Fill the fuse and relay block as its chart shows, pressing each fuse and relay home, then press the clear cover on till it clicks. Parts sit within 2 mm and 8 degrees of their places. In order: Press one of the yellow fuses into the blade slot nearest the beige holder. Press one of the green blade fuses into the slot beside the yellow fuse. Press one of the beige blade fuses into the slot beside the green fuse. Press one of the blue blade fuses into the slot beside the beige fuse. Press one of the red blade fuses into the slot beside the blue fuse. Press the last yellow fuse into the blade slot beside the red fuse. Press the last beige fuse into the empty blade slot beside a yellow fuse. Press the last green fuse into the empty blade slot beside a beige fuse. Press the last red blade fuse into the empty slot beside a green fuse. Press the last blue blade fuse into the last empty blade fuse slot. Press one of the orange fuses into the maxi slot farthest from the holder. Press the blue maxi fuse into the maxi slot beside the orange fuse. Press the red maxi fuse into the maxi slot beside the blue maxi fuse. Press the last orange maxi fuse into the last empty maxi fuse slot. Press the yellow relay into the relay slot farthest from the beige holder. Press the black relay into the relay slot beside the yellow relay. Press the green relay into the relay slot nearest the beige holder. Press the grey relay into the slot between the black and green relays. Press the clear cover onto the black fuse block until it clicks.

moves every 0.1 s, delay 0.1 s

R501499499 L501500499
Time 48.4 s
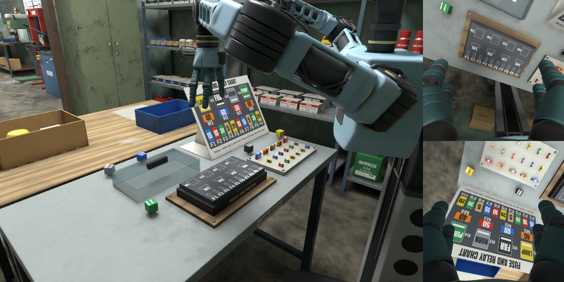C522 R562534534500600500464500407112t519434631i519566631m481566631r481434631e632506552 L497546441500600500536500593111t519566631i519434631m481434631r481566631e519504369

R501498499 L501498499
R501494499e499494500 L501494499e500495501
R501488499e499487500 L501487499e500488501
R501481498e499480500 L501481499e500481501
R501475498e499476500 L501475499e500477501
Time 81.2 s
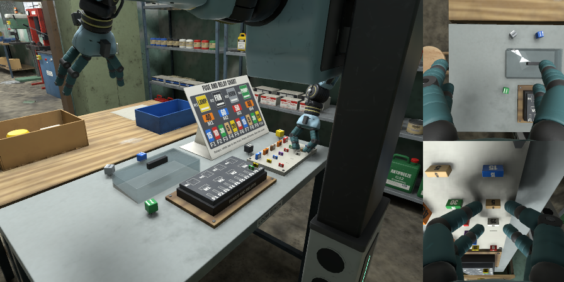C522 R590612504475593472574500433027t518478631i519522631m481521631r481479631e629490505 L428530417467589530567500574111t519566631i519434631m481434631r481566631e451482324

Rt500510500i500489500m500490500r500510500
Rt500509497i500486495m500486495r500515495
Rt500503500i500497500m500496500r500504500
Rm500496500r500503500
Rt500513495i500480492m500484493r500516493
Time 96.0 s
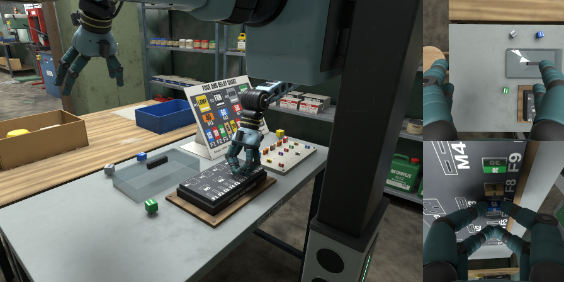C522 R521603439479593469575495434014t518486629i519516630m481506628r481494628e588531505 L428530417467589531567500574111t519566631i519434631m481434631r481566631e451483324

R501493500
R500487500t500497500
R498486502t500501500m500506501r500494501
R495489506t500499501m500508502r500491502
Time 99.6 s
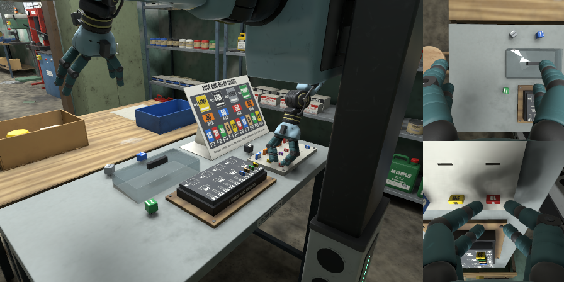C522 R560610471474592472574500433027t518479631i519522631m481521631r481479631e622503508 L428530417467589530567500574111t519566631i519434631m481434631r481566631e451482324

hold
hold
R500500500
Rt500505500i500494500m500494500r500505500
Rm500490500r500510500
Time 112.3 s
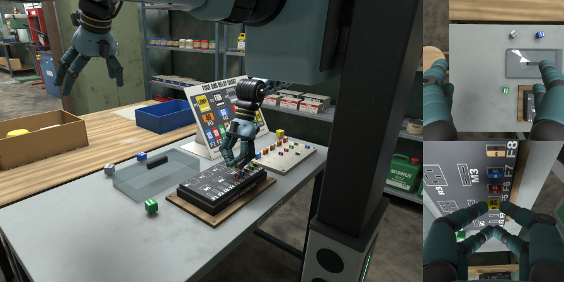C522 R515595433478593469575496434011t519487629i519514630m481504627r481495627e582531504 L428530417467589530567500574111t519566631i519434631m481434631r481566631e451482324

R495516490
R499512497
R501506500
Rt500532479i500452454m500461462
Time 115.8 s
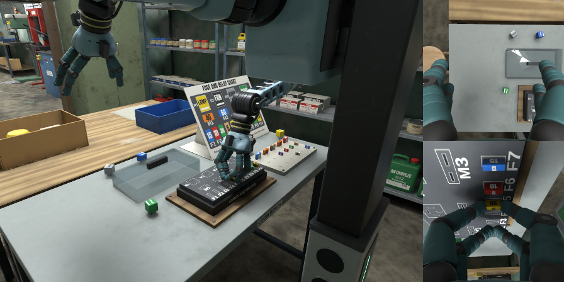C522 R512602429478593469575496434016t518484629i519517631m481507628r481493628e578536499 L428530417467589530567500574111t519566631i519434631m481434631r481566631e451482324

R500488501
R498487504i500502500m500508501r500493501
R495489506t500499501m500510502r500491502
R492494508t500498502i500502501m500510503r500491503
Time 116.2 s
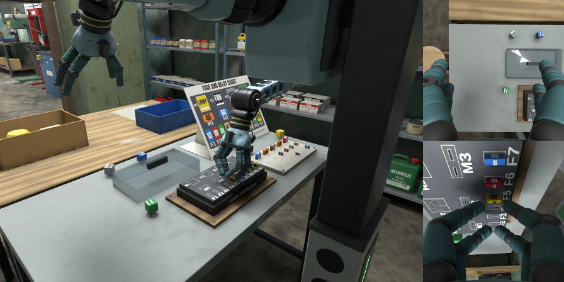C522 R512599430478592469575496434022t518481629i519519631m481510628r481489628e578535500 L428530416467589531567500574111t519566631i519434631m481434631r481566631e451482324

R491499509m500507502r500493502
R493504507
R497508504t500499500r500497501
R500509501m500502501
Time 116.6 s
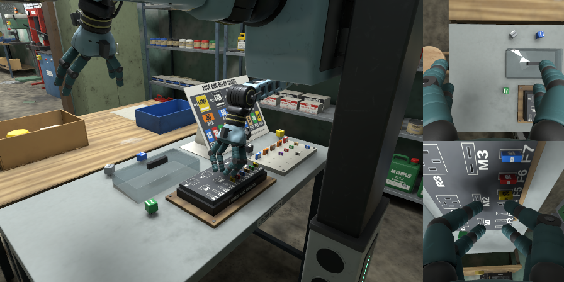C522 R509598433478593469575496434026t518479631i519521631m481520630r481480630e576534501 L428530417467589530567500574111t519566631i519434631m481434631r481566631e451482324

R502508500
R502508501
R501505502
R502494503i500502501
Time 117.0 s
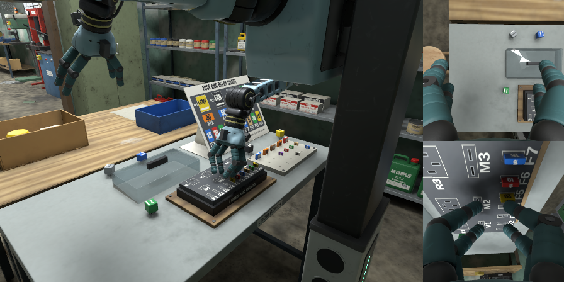C522 R509600433478592469575495434025t518478631i519520630m481522631r481479631e576534500 L428530416467589531567500574111t519566631i519434631m481434631r481566631e451482324

R506482507i500502502e505491510
R519479520e520483519
R533484534e537475525
R543493544i500499500e550470524
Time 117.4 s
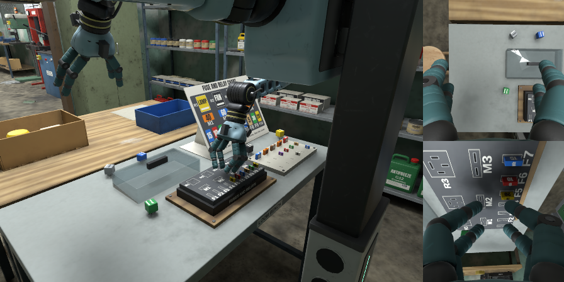C522 R509596435478593469575496434027t518478631i519522631m481522631r481479631e579532503 L427530417467589530567500574111t519566631i519434631m481434631r481566631e451482324

R546498547e555465520
R546500548500500500500e555462515
R545500548501500500500e553460510
R544500548e551458506
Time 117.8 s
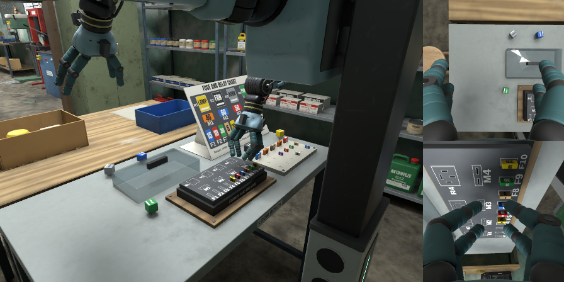C522 R526594452477592469575496434027t518478631i519522632m481522631r481479631e597520511 L428530417467589531567500574111t519566631i519434631m481434631r481566631e451482323

R544500548501501501500e547456501
R545500548
R545500548
R545500548
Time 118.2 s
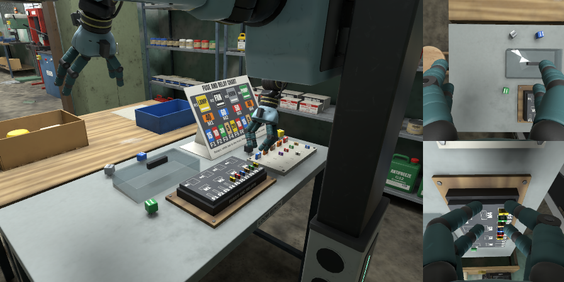C522 R541594469476592470575498434027t518478631i519521632m481522631r481479631e615504512 L428530417467589531567500574111t519566631i519434631m481434631r481566631e451482324

R544500548501500500500
R544500548
R545500548501500501500
R545500548
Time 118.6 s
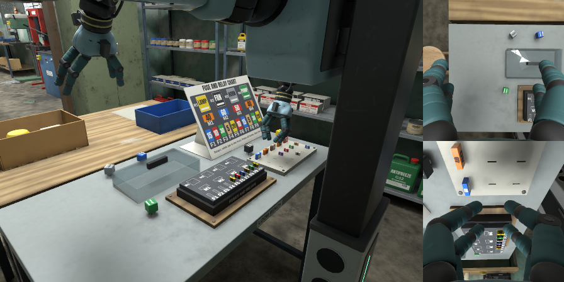C522 R557594487476593471574499433027t518478631i519521632m481522631r481479631e627491507 L428530417467589531567500574111t519566631i519434631m481434631r481566631e451482324

R545500548
R544500548501500500500
R543501547
R540506543
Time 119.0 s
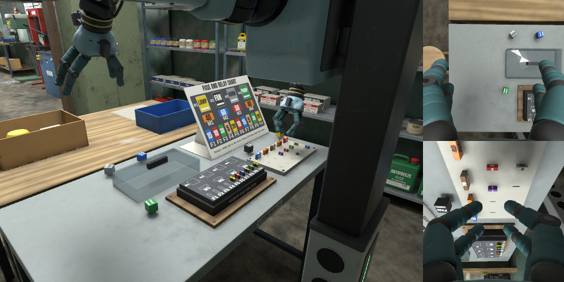C522 R573594504475592471574499433027t518478631i519521632m481522631r481479631e632483503 L428530417467589530567500574111t519566631i519434631m481434631r481566631e451482324

R536513538
R526521528
R518527519501500500500
R510530509
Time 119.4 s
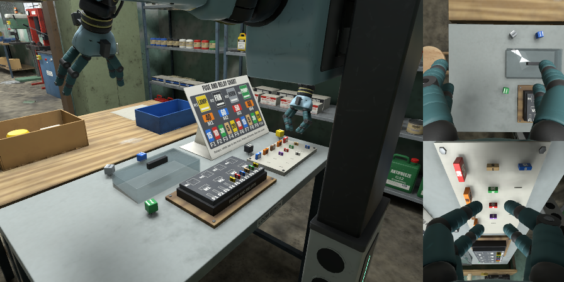C522 R586598518475592471574500433027t518478631i519521632m481522631r481479631e632484504 L428530417467589530567500574111t519566631i519434631m481434631r481566631e451482324

R505528503
R502518499
R501508499
hold
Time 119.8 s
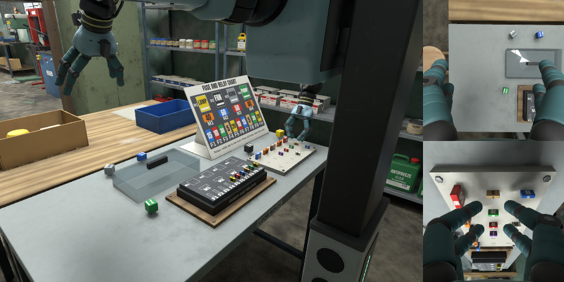C522 R588607521474592472574500433027t518478631i519521632m481522631r481479631e628491507 L428530417467589530567500574111t519566631i519434631m481434631r481566631e451482324

R500500499
hold
hold
hold
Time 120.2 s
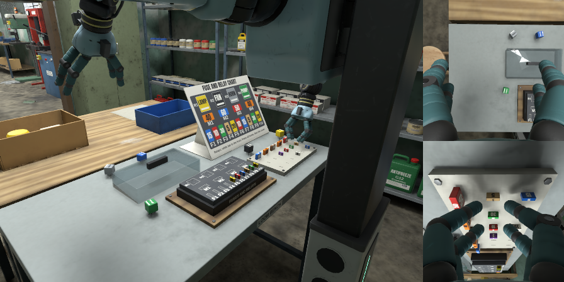C522 R588608521475593472574500433027t518478631i519521632m481522631r481479631e628491507 L428530417467589530567500574111t519566631i519434631m481434631r481566631e451482324

R500499499
R499499498
hold
hold
hold
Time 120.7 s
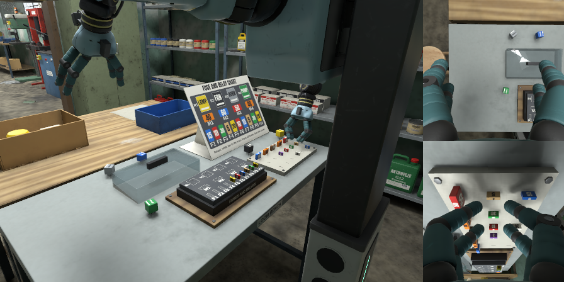C522 R588608521475593472574500433027t518478631i519521632m481522631r481479631e628491507 L428530417467589530567500574111t519566631i519434631m481434631r481566631e451482324

R500506499
R501511499
R501512499
R501508500
R501504500
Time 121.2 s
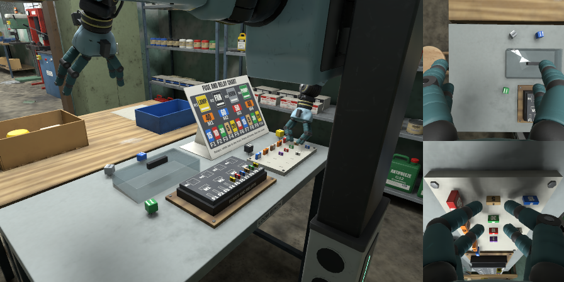C522 R588611521475593472574500433027t518478631i519521632m481522631r481479631e626493507 L428530417467589530567500574111t519566631i519434631m481434631r481566631e451482324

hold
hold
hold
Rt500511500i500494499m500494499r500510500
R500500499
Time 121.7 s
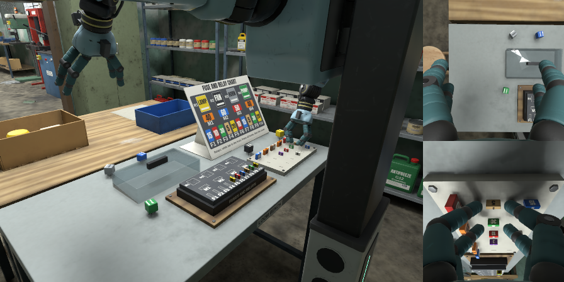C522 R588612521475593472574500433027t518478631i519521632m481522631r481479631e626494508 L428530417467589530567500574111t519566631i519434631m481434631r481566631e451482324

Rt500505500i500494500m500494500r500505500
Rt500499500i500499500m500495500r500504500
hold
Rt500502499i500498499m500499499r500501499
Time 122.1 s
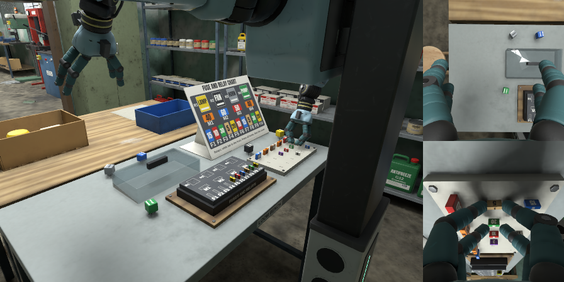C522 R588612521475593472574500433017t518485631i519518632m481516631r481486631e626494508 L428530417467589530567500574111t519566631i519434631m481434631r481566631e451482324

Rt500516493i500477490m500480490r500521489
Rt500528485i500460475m500464476r500537474
Rt500533479i500454464m500459467r500541465
Rt500530481i500455465m500466472r500534471
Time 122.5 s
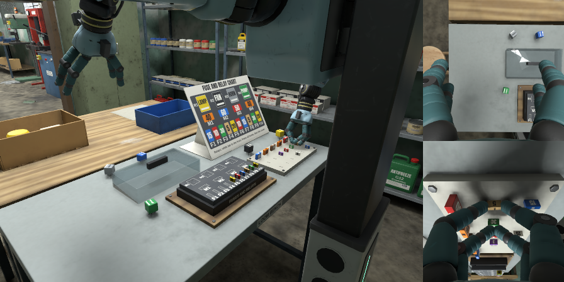C522 R588612521475593472574500433013t518487630i519516631m481506627r481496627e626494508 L428530417467589530567500574111t519566631i519434631m481434631r481566631e451482324

R500493499t500529483i500456467m500467474r500532473
R501482499t500528483i500457468m500468475r500531474
R498467496t501527484i500457469
R493455490m500469476r500531475
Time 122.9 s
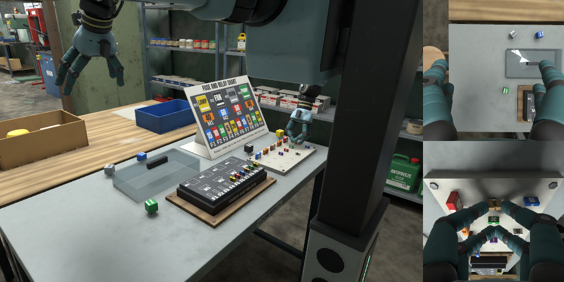C522 R588610521475593472574500433012t518488630i519516631m481506627r481497627e627492507 L428530417467589530567500574111t519566631i519434631m481434631r481566631e451482324

R484456479
R473467467
R465481457
R460492452
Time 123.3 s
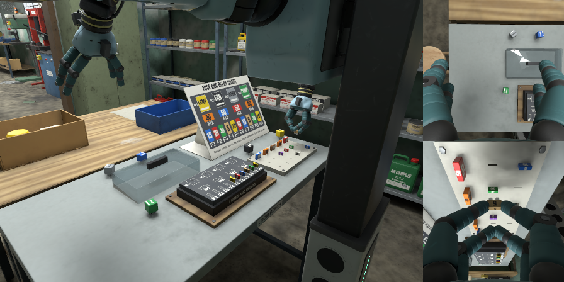C522 R583596515475593473574500433012t519488630i519516631m481506627r481497627e633483503 L428530417466589530567500574111t519566631i519434631m481434631r481566631e451482324

R459497450498500500500
R459499450
R460499450
R459499450499500500500t499526485i500458469r500530476
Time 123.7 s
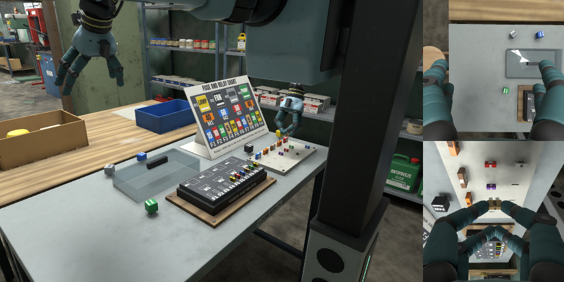C522 R569594498476593472574499433012t519488630i519516631m481506627r481497627e631485504 L428530417467589530567500574111t519566631i519434631m481434631r481566631e451482324

R459499449
R459499449e476532513
R459499450499499500500
R459499451
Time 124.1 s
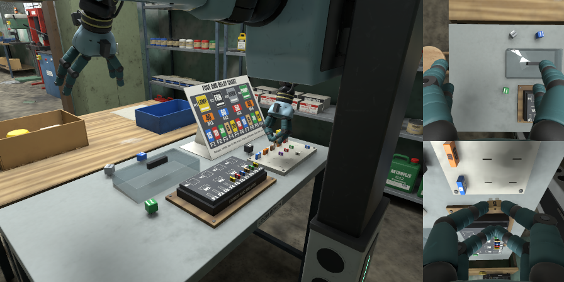C522 R556594482476593471574498433012t518488630i519516631m481506627r481497627e625495508 L428530417467589530567500574111t519566631i519434631m481434631r481566631e451482324

R460499450
R460499450500500499500
R460499450e453543502
R460499450
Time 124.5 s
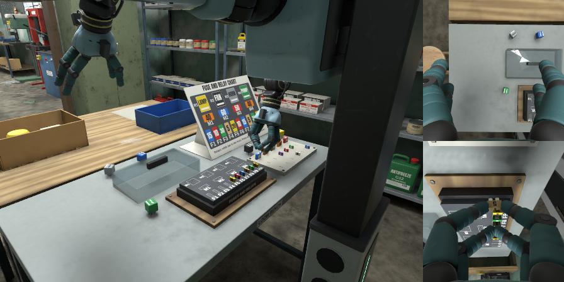C522 R539594462477593470575497434012t518488630i519516631m481506627r481497627e612509512 L428530417467589530567500574111t519566631i519434631m481434631r481566631e451482324

R460499451499500500500
R460499450
R460500451
R461499451e446531476
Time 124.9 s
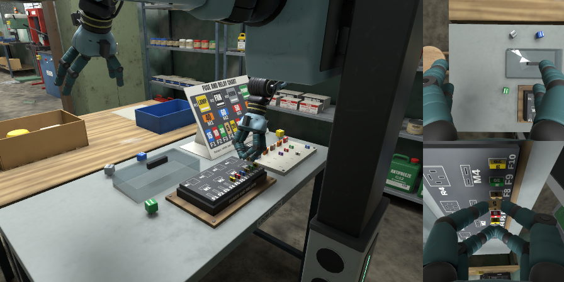C522 R524594445478593469575496434012t518488630i519516631m481506627r481497627e593524509 L428530417467589530567500574111t519566631i519434631m481434631r481566631e451482324

R465501456500500500500
R472504464
R481509475
R490515486
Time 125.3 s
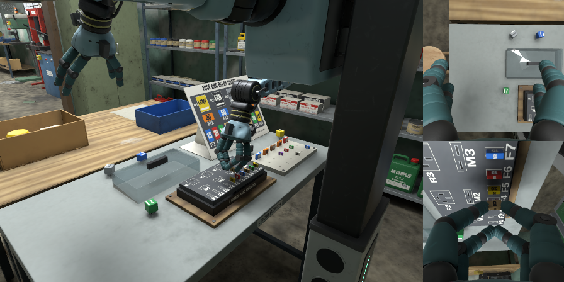C522 R512594430479593469575496434012t518488630i519516631m481506627r481497627e576534500 L428530417467589530567500574111t519566631i519434631m481434631r481566631e451482324

R497515494
hold
R501504500i501457468
hold
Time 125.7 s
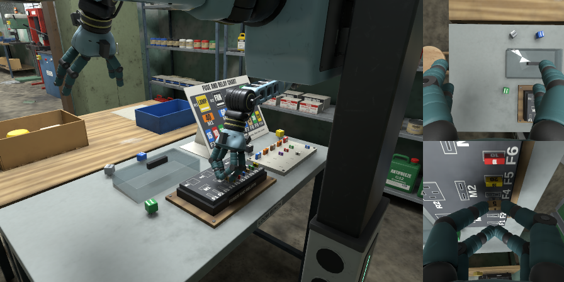C522 R508599425479593469575495434012t518488630i519516631m481506627r481497627e573537496 L428530417467589530567500574111t519566631i519434631m481434631r481566631e451482324

R501500500
hold
hold
hold
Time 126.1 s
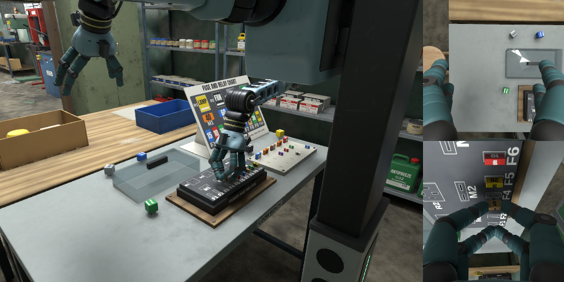C522 R508599425478593469575496434012t518488630i519516631m481506627r481497627e573537496 L428530416467589531567500574111t519566631i519434631m481434631r481566631e451482324

R503500501
hold
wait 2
R501500500
R501502500
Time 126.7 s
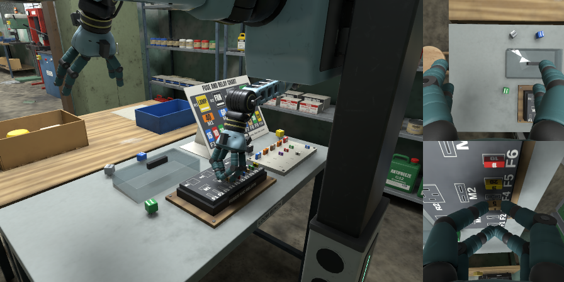C522 R508600425478593469575496434012t518488630i519516631m481506627r481497627e573537496 L428530417467589531567500574111t519566631i519434631m481434631r481566631e451482324

R500503500
R500504499
R500504499
R501504500
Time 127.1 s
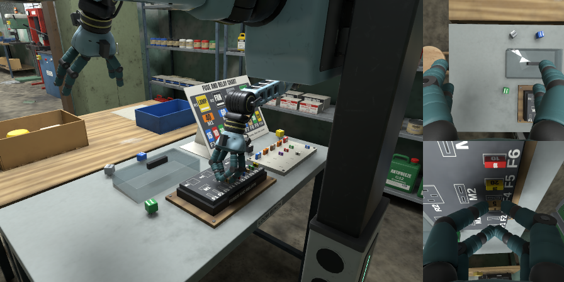C522 R508601425478593469575496434012t518488630i519516631m481506627r481497627e573537496 L428530417467589531567500574111t519566631i519434631m481434631r481566631e451482324

R502505500
R502505501
hold
hold
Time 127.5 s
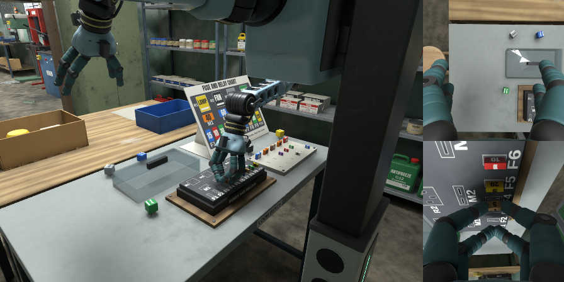C522 R508602425478593469575496434012t518488630i519516631m481506627r481497627e573537496 L428530416467589531567500574111t519566631i519434631m481434631r481566631e451482324

hold
R501505500t500526486i500457467r500531475
R501507500t500520490i500465478m500475483r500525482
R501505500t500507497i500487495m500491495r500509495
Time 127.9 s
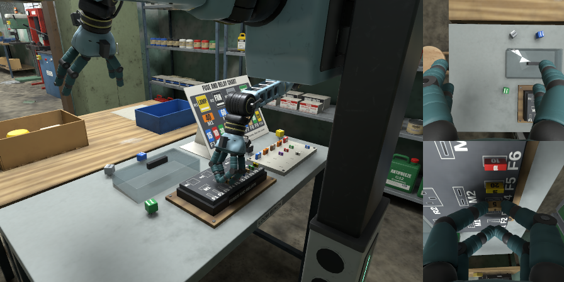C522 R508602425478593469575496434012t518488630i519516631m481506627r481497627e573538496 L428530416467589531567500574111t519566631i519434631m481434631r481566631e451482324

R501502500t500499500i500501500m500501500r500499500
R501500500t500497500i500503500m500503500r500497500
R501498500t500495500i500505500m500504500r500495500
R501493500t500492501i500505500m500509502r500489502
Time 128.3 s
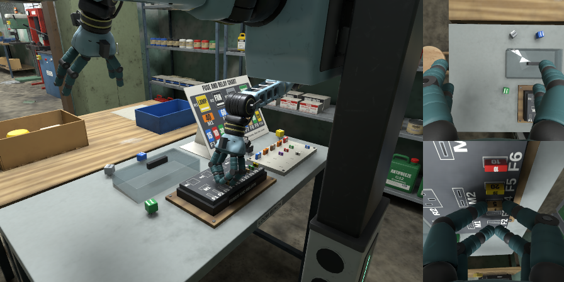C522 R508602425478593469575496434017t518485630i519519631m481509628r481494628e573538495 L428530417467589530567500574111t519566631i519434631m481434631r481566631e451482324

R500487501t501493501i500505500m500510503r500488503
R498486503t501496501i500501500m500509503r500489503
R495489506i500499500m500506502r500493502
R493494508r500495501
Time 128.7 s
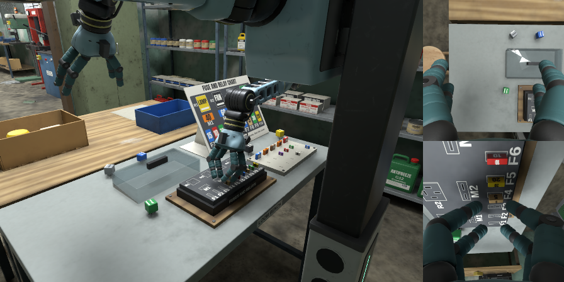C522 R507599426478593469575496434029t519478631i519523631m481518630r481482630e573537496 L428530416467589531567500574111t519566631i519434631m481434631r481566631e451482324

R492499509m500502500
R494504507
R497508504m500501500
R500509501
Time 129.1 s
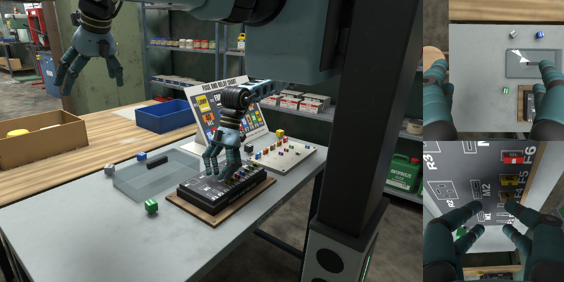C522 R504599429478593469575496434027t519478631i519522631m481521631r481479631e572536497 L428530417467589530567500574111t519566631i519434631m481434631r481566631e451482324

R501508500
R501508500
R501505501
R502494503i500502502e500496505
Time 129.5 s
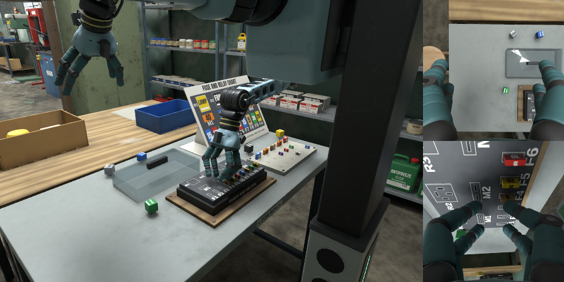C522 R504600428479593469575495434026t519478631i519520629m481521631r481479631e571536497 L428530416466589531567500574111t519566631i519434631m481434631r481566631e451482324

R505482506i500503503
R517479518i500502502
R531484532i500500501
R541492542500500501500i500499499
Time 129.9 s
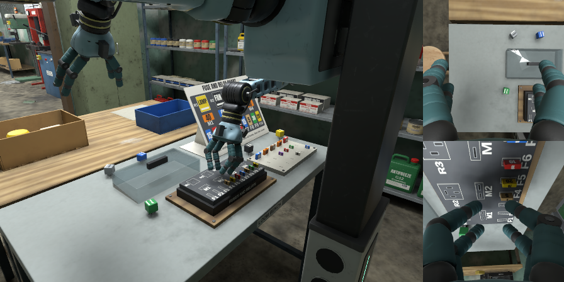C522 R507595432478593469575496434028t519478631i519523632m481521631r481479631e573534500 L427530417467589531567500574111t519566631i519434631m481434631r481566631e451482324

R544497546i500499499
R544499547e553466522
R544500548e552462518
R544500547501500500500e551460513
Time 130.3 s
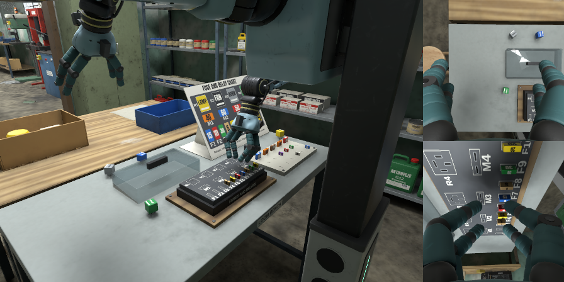C522 R522593449477592469575496434027t519478631i519521631m481521631r481479631e592525509 L428530417467589531567500574111t519566631i519434631m481434631r481566631e451482323

R544500546e550460507
R544500546501500501500e547458502
R544500546
R543500547
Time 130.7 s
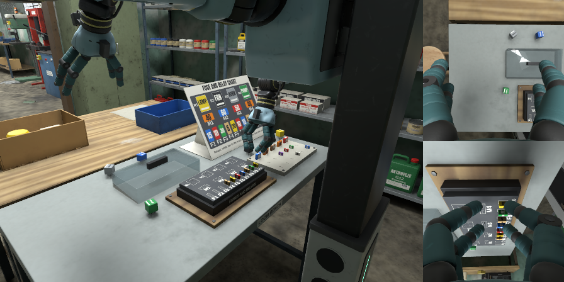C522 R538593465476592470575498434027t519478631i519521631m481521631r481479631e610510512 L428530417467589531567500574111t519566631i519434631m481434631r481566631e451482323

R543500547501501500500
R543500547
R543500546501501500500
R543500546501500501500
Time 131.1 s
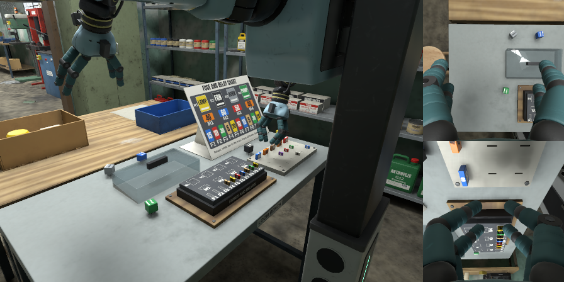C522 R553593482476593471574499433027t519478631i519521631m481521631r481479631e623496509 L428530417467589531567500574111t519566631i519434631m481434631r481566631e451482324

R543500546
R543500547
R542501546
R539507541501500500500
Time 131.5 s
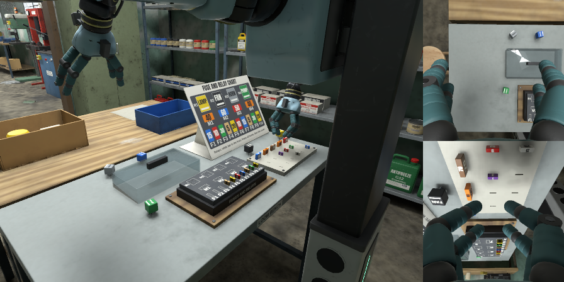C522 R566594497475592471574500433027t519478631i519521631m481521631r481479631e631486505 L428530417467589531567500574111t519566631i519434631m481434631r481566631e451482324

R533514535
R524522526
R516527517
R509529508
